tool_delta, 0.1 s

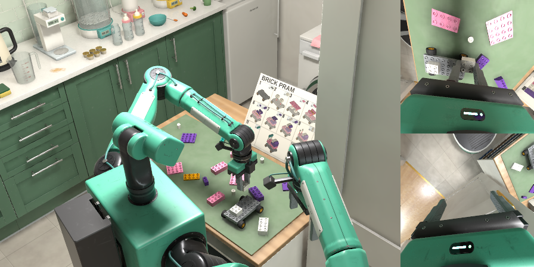R 191 962 933, 0 100 0, -28 0 96, 110. L 58 1226 1381, 0 100 0, 68 0 73, 30. Base. Camera 1314, -5 58 81, 100 8 0

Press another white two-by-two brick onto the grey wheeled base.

R500500500 L467479503500499502490 B500500500
